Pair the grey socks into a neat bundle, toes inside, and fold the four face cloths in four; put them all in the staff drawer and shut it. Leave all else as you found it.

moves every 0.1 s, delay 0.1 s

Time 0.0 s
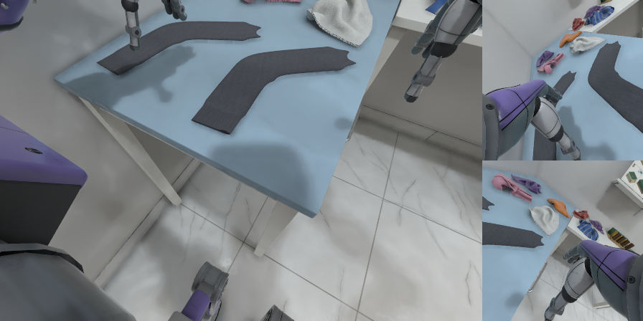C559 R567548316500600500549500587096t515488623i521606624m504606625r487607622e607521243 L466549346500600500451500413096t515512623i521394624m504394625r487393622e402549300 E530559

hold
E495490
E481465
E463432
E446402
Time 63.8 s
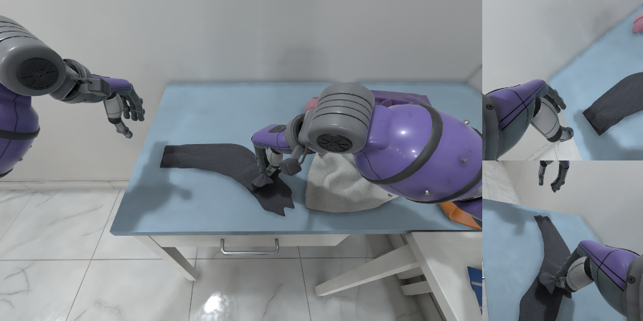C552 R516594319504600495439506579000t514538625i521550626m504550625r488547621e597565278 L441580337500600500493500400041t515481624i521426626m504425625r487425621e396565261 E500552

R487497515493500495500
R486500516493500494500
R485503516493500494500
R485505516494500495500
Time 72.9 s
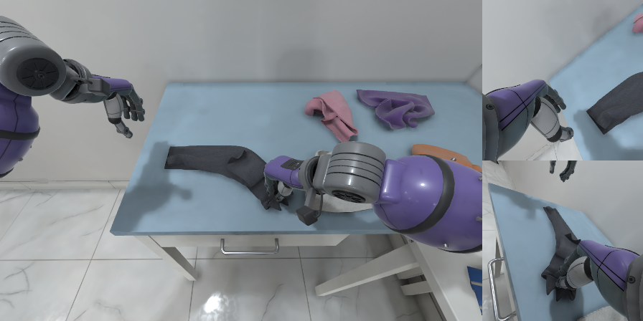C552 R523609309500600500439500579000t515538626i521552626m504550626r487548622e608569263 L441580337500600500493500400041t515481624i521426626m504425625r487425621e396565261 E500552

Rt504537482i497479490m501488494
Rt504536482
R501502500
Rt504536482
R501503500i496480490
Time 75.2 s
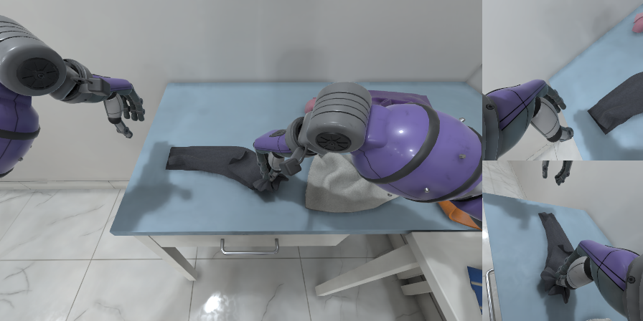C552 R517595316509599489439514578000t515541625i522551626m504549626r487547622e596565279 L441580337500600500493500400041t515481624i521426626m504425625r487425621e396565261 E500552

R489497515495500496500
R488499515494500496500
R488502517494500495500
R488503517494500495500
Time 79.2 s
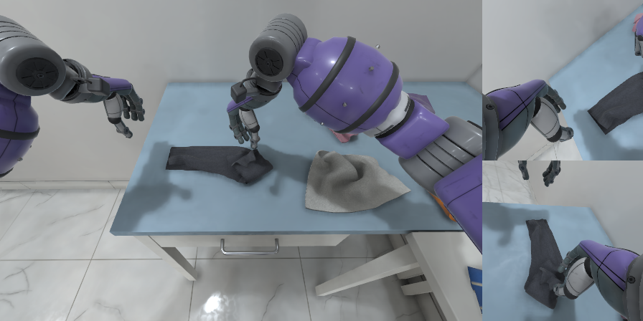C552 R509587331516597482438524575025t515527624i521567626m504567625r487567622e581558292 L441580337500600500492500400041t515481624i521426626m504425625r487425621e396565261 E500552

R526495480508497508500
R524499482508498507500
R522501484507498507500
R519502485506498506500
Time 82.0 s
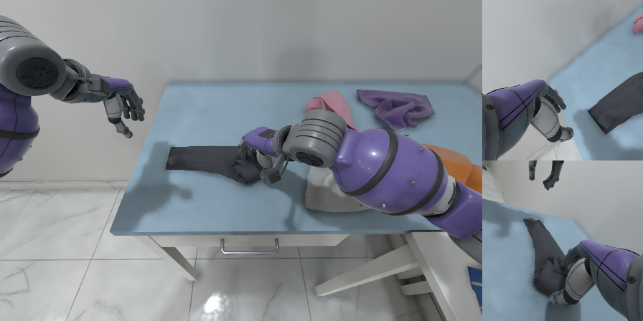C552 R511604327494599509442489581056t515511624i521582626m504582625r487583622e595573273 L441580337500600500493500400041t515481624i521426626m504425625r487425621e396565261 E500552

hold
R500501500
R500503500
R500505500
R500506500
R500506500
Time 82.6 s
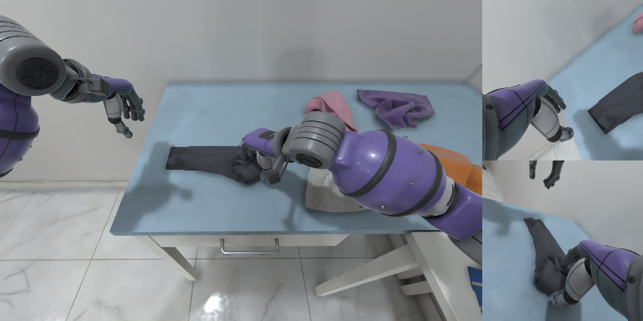C552 R511605327494599509442489581056t515511624i521582626m504582625r487583622e595574272 L441580337500600500493500400041t515481624i521426626m504425625r487425621e396565261 E500552

R500506500
R500506500
R500506500
R500506500
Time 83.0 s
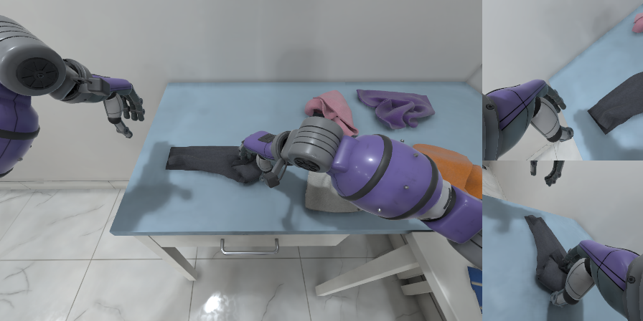C552 R511607328494599509442489581056t515511624i521583626m504582625r487583622e595575272 L441580337500600500493500400041t515481624i521426626m504425625r487425621e396565261 E500552

R500507499
R500499500
Rm500501501
hold
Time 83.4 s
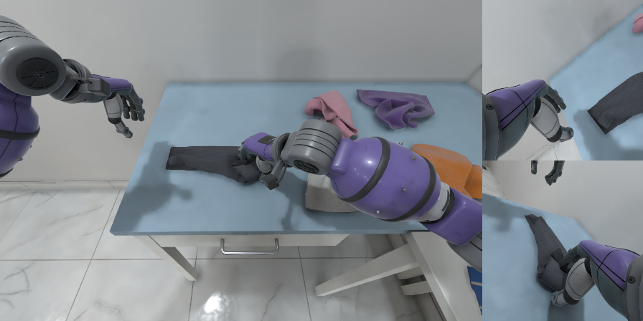C552 R511607328494599509442489581056t515511624i521583626m504582625r487583622e595575272 L441580337500600500493500400041t515481624i521426626m504425625r487425621e396565261 E500552

Ri500499499
Rm501500500
hold
R500501499t500503500i500496500m500496500r501497500
Rt500505500i500495501m500495500r501495500
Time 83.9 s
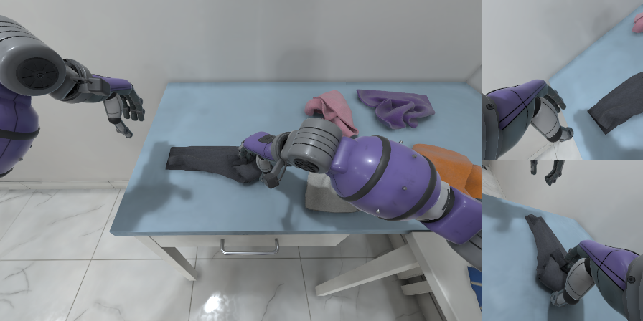C552 R511608328494599509442489581056t515511624i521582625m504582625r487583622e595575272 L441580337500600500493500400041t515481624i521426626m504425625r487425621e396565261 E500552

Ri500495501m500495500r500495500
Rt500504500i500495500m500495500r500495500
R500502500t500504500i500495500m500495500r500495500
Rt500504500i500495500m500495500r500495500
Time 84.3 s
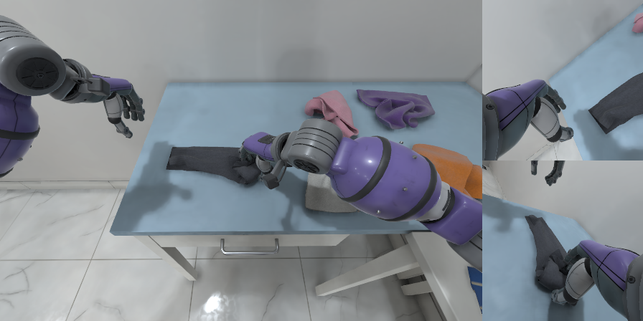C552 R511608327494599509442489581044t515517624i521576625m504576625r488576622e595575272 L441580337500600500493500400041t515481624i521426626m504425625r487425621e396565261 E500552

R500503500t500504500i500495500m500495500r500494500
Rt500504500i500494500m500495500r500494500
Rt500504500i500494500m500495500r500494500
R501503500t500505500i500494500m500495500r500494500
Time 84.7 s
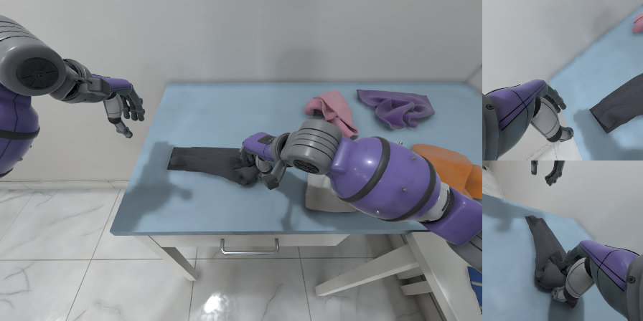C552 R510608328493599509442489581034t515521625i521570626m504570625r487569622e595575272 L441580337500600500493500400041t515481624i521426626m504425625r487425621e396565261 E500552

Rt500505500i500494500r500494500
R501504500t500505500i500494500m500496501r500494500
Rt500506500i500493500m500496501r500494499
Rt500506499i500493499m500496500r500493499
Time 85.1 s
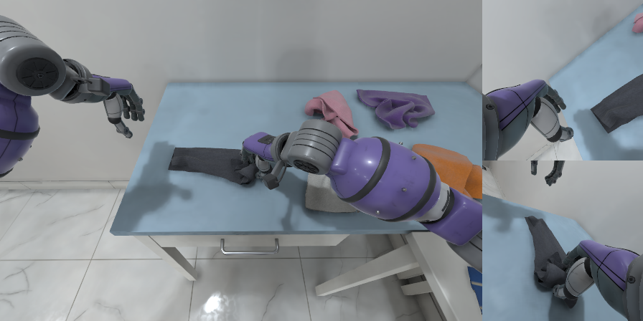C552 R510608328493599509442488580025t515526625i522565626m504566625r487563622e595575272 L441580337500600500493500400041t515481624i521426626m504425625r487425621e396565261 E500552

Rt500506499i499492499m500495500r500494499
Rt499506499i499493499m500495500r500495500
R501503499i500494500r500495500
Rt499505500i500499499m500496500r500495500
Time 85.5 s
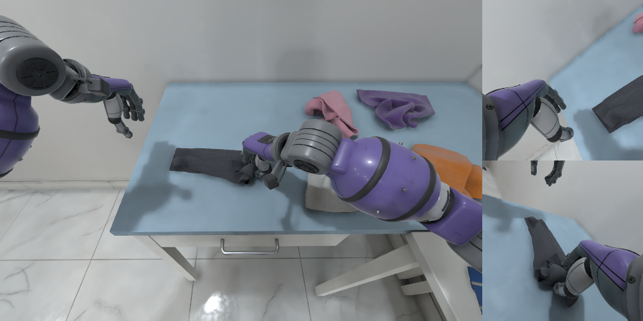C552 R510608328493599509442488580016t515529624i521560626m504561625r487557622e595575272 L441580337500600500493500400041t515481624i521426626m504425625r487425621e396565261 E500552

R501504500t500505500i500499499m500495500r501494500
Rt500506500r501494500
Rt500507499i500499500m500501500r500494499
Rt500511497i500495499m500498499r500501499
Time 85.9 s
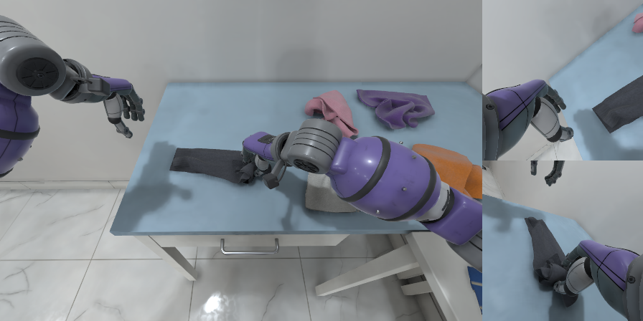C552 R510608328493599509442489580013t516531625i521560626m504559625r487551622e595575272 L441580337500600500493500400041t515481624i521426626m504425625r487425621e396565261 E500552

Rt501522492i499487496m500494498r500502499
Rt503532486i499481493m500490497
Rt503532485i499481492m501490496
R501503499m501490496r500499500
hold
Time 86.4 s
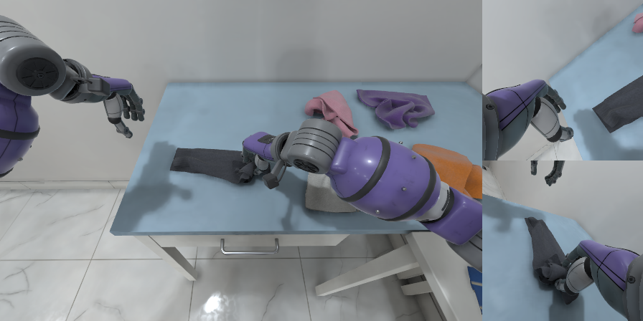C552 R511608328493599509442489581007t516536624i523558625m505558625r487554622e595575272 L441580337500600500493500400041t515481624i521426626m504425625r487425621e396565261 E500552

hold
R500504500t503531485m500489496r500498500
hold
Ri496482492
Rt503532485
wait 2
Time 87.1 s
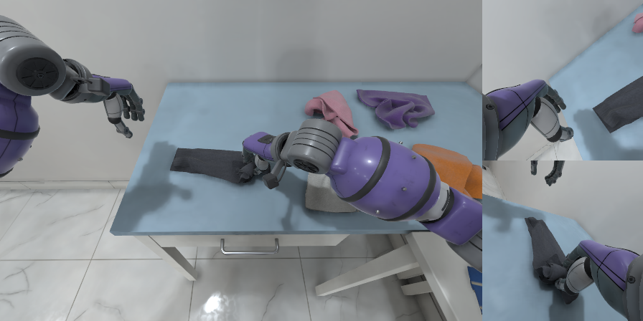C552 R510608328493599509442489580007t515536624i518558625m504557625r487552622e595575272 L441580337500600500493500400041t515481624i521426626m504425625r487425621e396565261 E500552

R501503500
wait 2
R501501500499500499500i502481492
R500499501497499498500
R498496502496499497500
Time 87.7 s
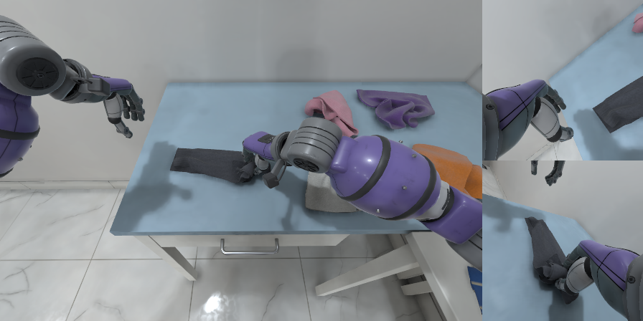C552 R510607328495600507441491580007t516536624i523558625m504557625r487552622e595575273 L441580337500600500493500400041t515481624i521426626m504425625r487425621e396565261 E500552

R497492503495498496500
R495489503495496496500
R494488504494495496500
R494488504494494495500
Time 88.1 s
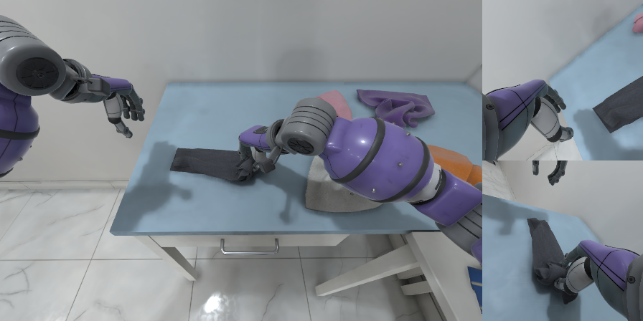C552 R509603329500600499437501578007t517535624i524557625m504557625r487552622e591571279 L441580337500600500493500400041t515481624i521426626m504425625r487425621e396565261 E500552

R493488505494492495500
R492490505495492495500
R493491505495493496500
R495493504496495497500
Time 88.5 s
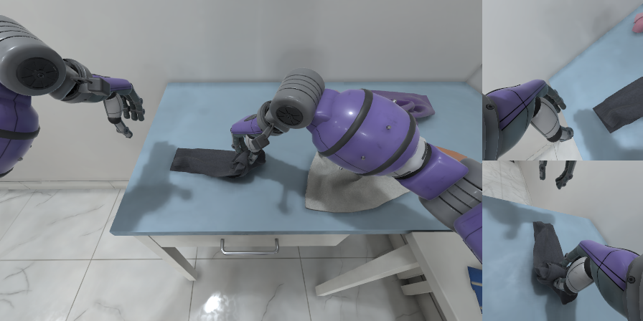C552 R506599330508599492429512569007t518535624i524557625m504557625r487552622e585567286 L441580337500600500493500400041t515481624i521426626m504425625r487425621e396565261 E500552

R496496502498496498500
R498498501
hold
Rm501490496
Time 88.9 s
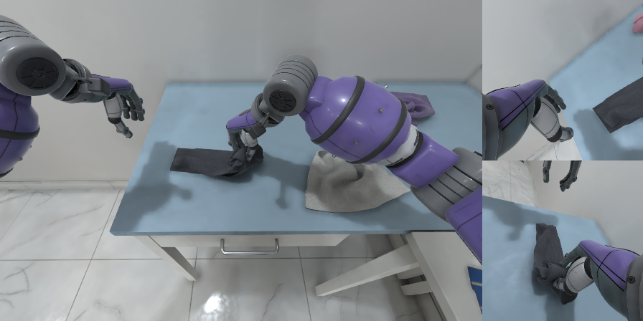C552 R505597331510599491427514567007t518535624i524557625m504556625r487552622e583565287 L441580337500600500493500400041t515481624i521426626m504425625r487425621e396565261 E500552

hold
R500500500499500499500r501499500
R499500501499498498500
R496499502498496497500
R494498503497493496500
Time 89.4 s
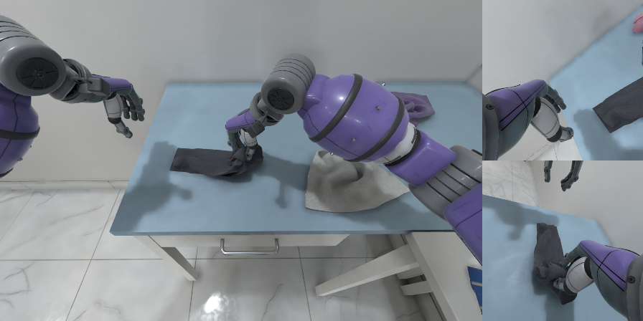C552 R504597331513599489426517565007t518535624i524557625m505556625r488551622e581564289 L441580337500600500493500400041t515481624i521426626m504425625r487425621e396565261 E500552

R492498504496491494500t501533484
R490498504495489493500
R488498505494488492500
R488499505494488491500
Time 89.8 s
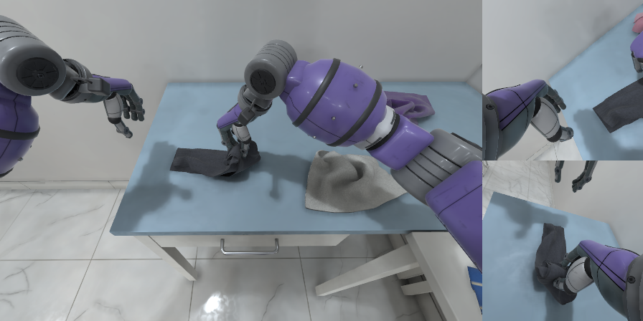C552 R501596333525596485419529551006t519535624i524557625m505556625r488551622e572560294 L441580337500600500493500400041t515481624i521426626m504425625r487425621e396565261 E500552

R487501504494487491500
R486502504495487490500
R486503504496488489500
R486504504496489489500
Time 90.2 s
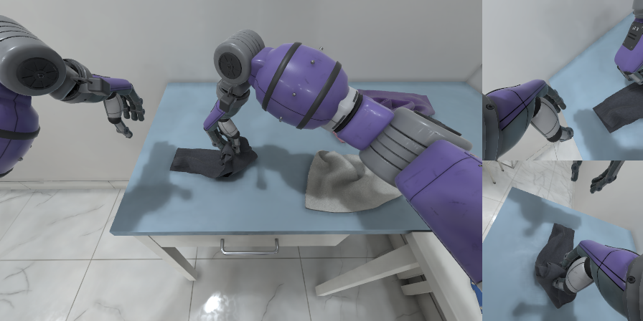C552 R496597335542589484417545532006t519535624i524557625m505555625r488551622e558555299 L441580337500600500493500400041t515481624i521426626m504425625r487425621e396565261 E500552

R485505504496489489500i496482493
R485507503496489488500
R485507502497490488500e462484501
R486508501498492488500t500534484e462481500
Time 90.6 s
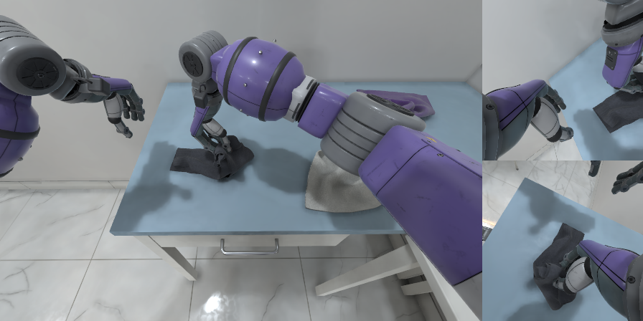C552 R490600336559580487422561516006t520535625i525556625m505555625r488551622e541549300 L441580337500600500493500400041t515481624i521426626m504425625r487425621e396565261 E500552

R489509501499493489500m500491496e465485497
R492508501499495492500r500499500e472492495
R495505500499497495500t500535484e480495496
R498502500500498497500i495482492
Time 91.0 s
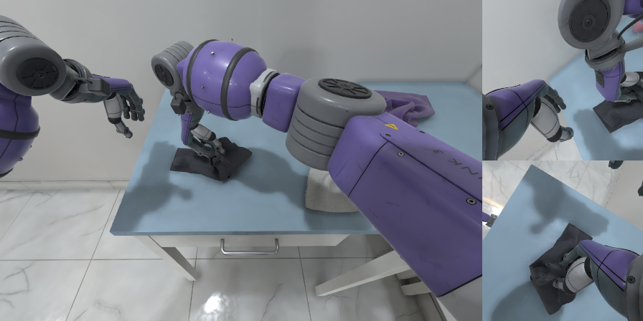C552 R487603336570571490430570509006t520534625i525556625m505554625r488550622e529545298 L441580337500600500493500400041t515481624i521426626m504425625r487425621e396565261 E500552

R499501500m500491496
hold
Ri500480492
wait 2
Rt501535484m500491496r500499500
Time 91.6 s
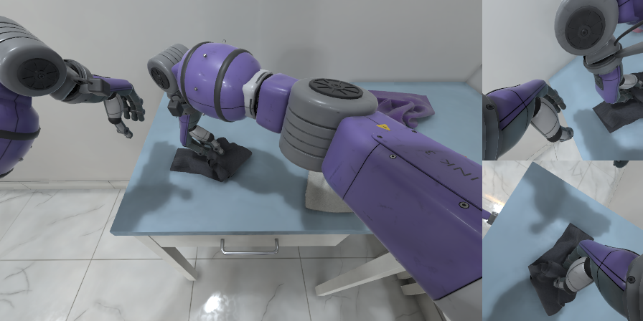C552 R486603336570570491430571509005t518536625i519557626m504553625r488549622e528545298 L441580337500600500493500400041t515481624i521426626m504425625r487425621e396565261 E500552

hold
R499501499i501479491
R499502496t501535483
R498503494
R499503495
R499503496500501501500
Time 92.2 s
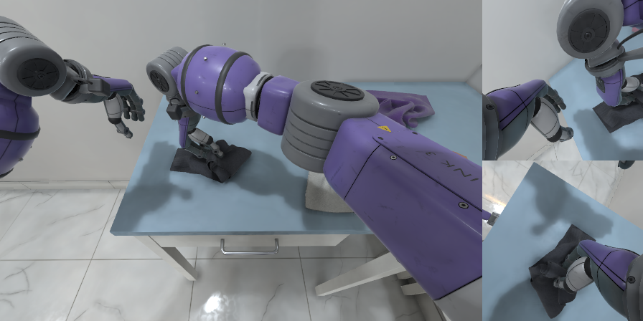C552 R486604335570570491430571509005t518536625i520557626m503554625r488549622e529546298 L441580337500600500493500400041t515481624i521426626m504425625r487425621e396565261 E500552

hold
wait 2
Rt500532485i500482492m501493496r499501500
Rt498516493i501493496m501501498r499508500
Rt497497498i501506499m500511500r500516500
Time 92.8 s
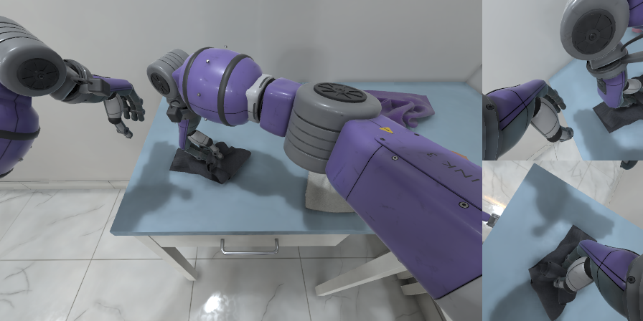C552 R486604334570571491429570509006t518536625i520557626m504555625r487551622e530546298 L441580337500600500493500400041t515481624i521426626m504425625r487425621e396565261 E500552

Rt496490500i501511500m500513501r500519501
Rt496488500i500511500m500512501r500512500
Rt498489500i500508500
Rt500497500i500502500m500502500r500501499
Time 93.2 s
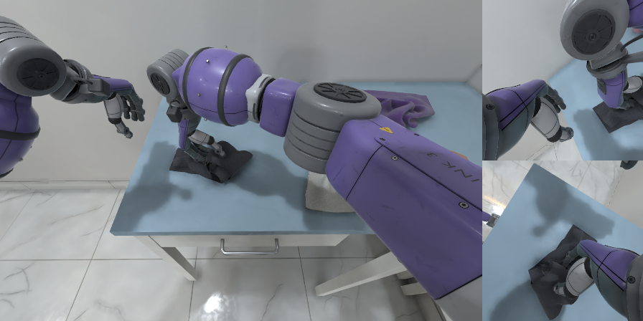C552 R486604334570571491430570509030t515525624i521569625m504569625r487568622e530546298 L441580337500600500493500400041t515481624i521426626m504425625r487425621e396565261 E500552

Ri500499500m500501500
R499500500
Rt500501500
R500500500t500501500
hold
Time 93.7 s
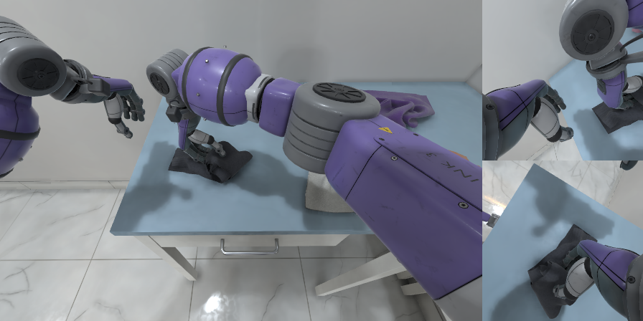C552 R486604334570571491430570509029t515525624i521569625m504569625r487569621e530546298 L441580337500600500493500400041t515481624i521426626m504425625r487425621e396565261 E500552

hold
R494496500500499501500
R489490500500499502500
R487484500501500504500m500500501
R489479501501501506500m500499500e505487503
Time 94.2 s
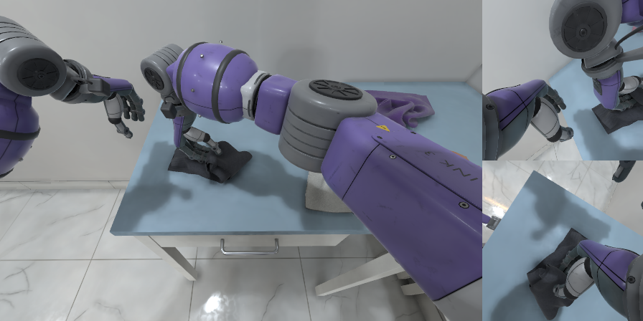C552 R482601334568573491427568509029t515525624i521569625m504570625r487569621e528544298 L441580337500600500493500400041t515481624i521426626m504425625r487425621e396565261 E500552

R497473501502504510500e521486509
R505471500503507513500
R510473500503508515500
R513477500503509515500
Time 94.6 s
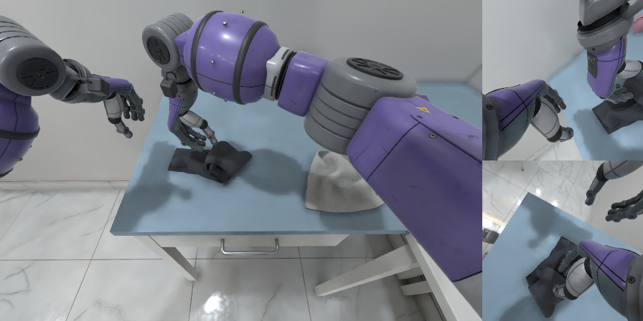C552 R482589334552585490417553518028t515525624i521569625m504569625r487569621e541540302 L441580337500600500492500400041t515481624i521426626m504425625r487425621e396565261 E500552

R515483499504511512500
R517487498505514510500
R522489498505515509500
R526490497506515509500
